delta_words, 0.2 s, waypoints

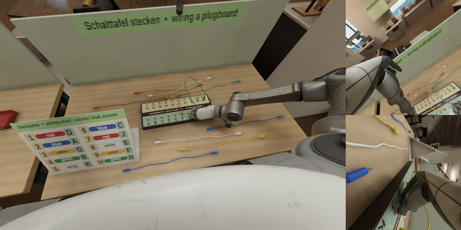R 131 654 411, -26 68 68, -94 -3 -33, 0, tips 18 39 122, 19 61 123, 7 49 68, -11 47 61. L 12 136 440, 0 100 0, 18 0 -98, 73, tips 9 10 133, 16 -112 134, 6 -47 80, -11 -44 71. Base. Head -10 59. Camera 1497, 0 86 51, 100 0 0

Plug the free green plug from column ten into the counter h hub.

R down 1 away 1 tipaway 0t500499500i500501500m500500500r500500500 L right 0 open 1t500500500i500500501m500499500r500500500 B500500500
